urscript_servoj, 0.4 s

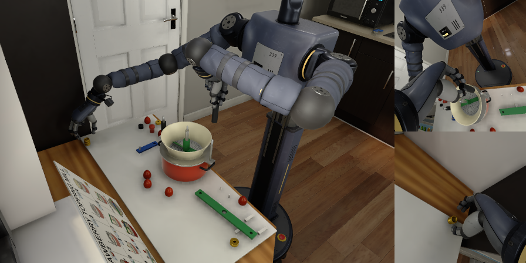R joints 42 39 -33 61 46 -53 5, 674 -402 66, 0 0 -100, 100 0 0, 47, tips 15 16 124, 23 78 125, 6 78 125, -10 40 66, -21 39 59. L joints 96 26 -84 101 134 -92 -79, 366 34 346, 0 1 -100, 93 37 0, 11, tips 15 -32 124, 24 -58 125, 6 -59 125, -10 -42 56, -22 -42 51. Torso joints 781. Camera 925 634 827, -51 -63 -59, -80 59 6
servoj([0.7357, 0.6796, -0.5812, 1.0680, 0.8061, -0.9176, 0.0875]) # right
rq_move(130) # right
set_thumb([0.015, 0.016, 0.124]) # right
set_index([0.023, 0.078, 0.125]) # right
set_middle([0.006, 0.078, 0.125]) # right
set_ring([-0.010, 0.040, 0.066]) # right
set_little([-0.021, 0.039, 0.059]) # right
servoj([1.6841, 0.4497, -1.4671, 1.7595, 2.3380, -1.5999, -1.3821]) # left
rq_move(225) # left
set_thumb([0.015, -0.032, 0.124]) # left
set_index([0.024, -0.058, 0.125]) # left
set_middle([0.006, -0.059, 0.125]) # left
set_ring([-0.010, -0.042, 0.056]) # left
set_little([-0.022, -0.042, 0.051]) # left
set_torso([0.781])

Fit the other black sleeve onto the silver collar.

servoj([0.7379, 0.6861, -0.5935, 1.0725, 0.8122, -0.9142, 0.0952]) # right
set_middle([0.006, 0.078, 0.126]) # right
set_little([-0.021, 0.040, 0.059]) # right
servoj([1.5941, 0.4474, -1.5388, 1.7813, 2.2372, -1.5298, -1.4482]) # left
rq_move(255) # left
set_thumb([0.016, -0.046, 0.120]) # left
set_index([0.023, -0.053, 0.123]) # left
set_middle([0.006, -0.051, 0.122]) # left
set_ring([-0.011, -0.042, 0.056]) # left
set_little([-0.021, -0.041, 0.051]) # left
